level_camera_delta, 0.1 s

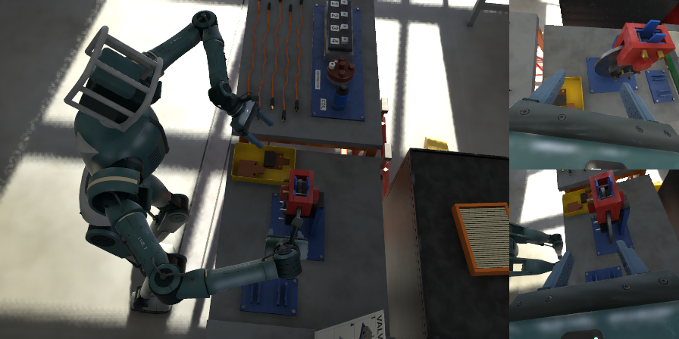R 154 1365 672, 6 69 72, 100 0 -8, 70. L 104 1426 1073, 72 65 -26, -34 0 -94, 89. Base. Camera 1742, 4 84 55, 100 -5 0

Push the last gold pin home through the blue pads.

R500501500500500500500 L498499515500502500500 B500500500
